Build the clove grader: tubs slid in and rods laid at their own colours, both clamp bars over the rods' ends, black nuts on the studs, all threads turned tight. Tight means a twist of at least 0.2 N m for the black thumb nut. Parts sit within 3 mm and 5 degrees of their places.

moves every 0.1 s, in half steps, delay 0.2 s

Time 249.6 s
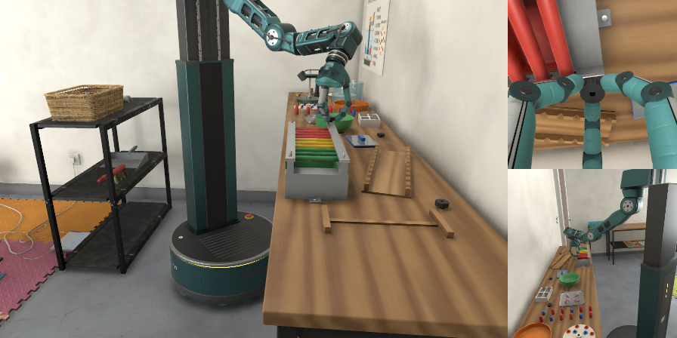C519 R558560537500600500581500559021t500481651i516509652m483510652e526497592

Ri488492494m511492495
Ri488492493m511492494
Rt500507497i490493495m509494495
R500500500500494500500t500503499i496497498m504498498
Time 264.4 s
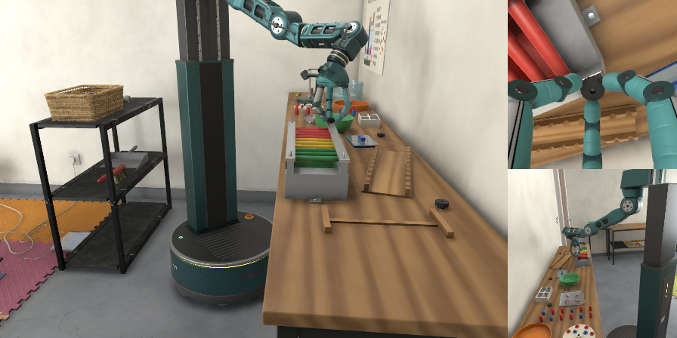C519 R558560537500600500589500545031t500476651i521512652m479512652e527493591

Rt500498501
hold
R499502502
hold
R500502500
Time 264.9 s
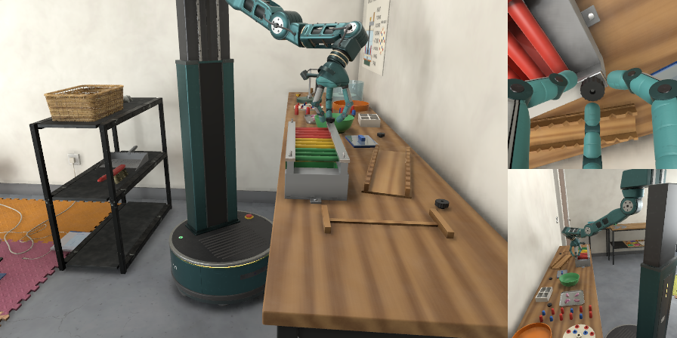C519 R558560537500600500589500545037t500473653i523513652m477513652e527493591

hold
hold
R500500500500462500500
R500502500500422500500
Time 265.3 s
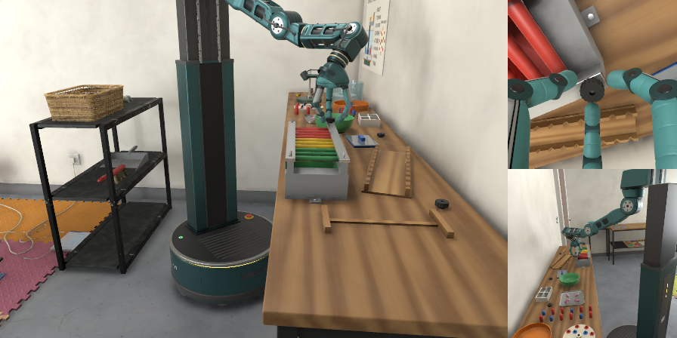C519 R558560537500600500589500545037t500473653i523513652m477513652e527493591

R497502501500406500500
R498500499498406499500
R498500499498406499500
R498500499500412500500
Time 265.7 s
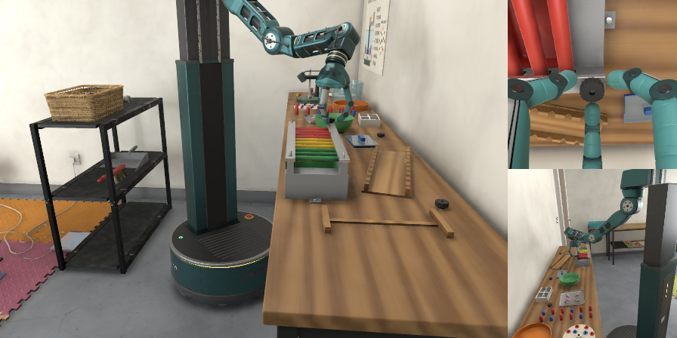C519 R558560537500600500538500592037t500473653i523513652m477513652e519509599

R498500499500444500500
hold
hold
hold
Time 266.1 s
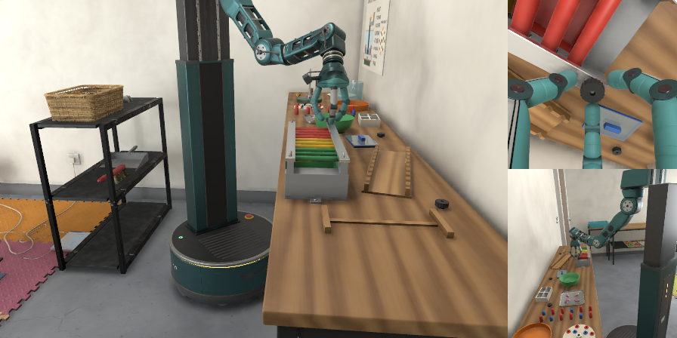C519 R557560537500600500505500600037t500473653i523513652m477513652e514515601

Rt500506500i496498501m504498501
R500500500t500511500i491495501m509495501
Rt500508500i493496500m507496500
Rt500507497i491495496m509495496
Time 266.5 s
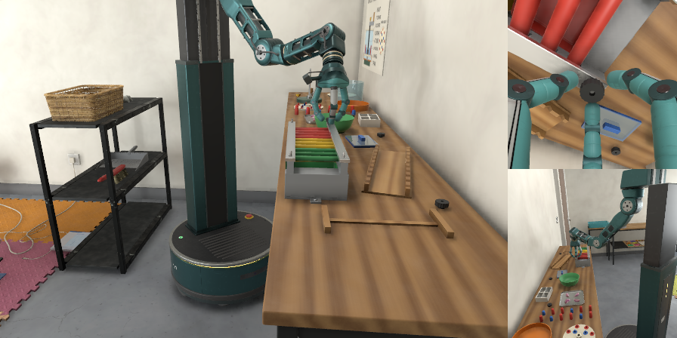C519 R557560537500600500506500600026t500480653i519511653m481511653e514515601

Rt500514493i484491490m517490490
Rt500516491i481489488m520488487
R500498500500516500500i482490489
R500498500500544500500t500516492i481489489m520488488
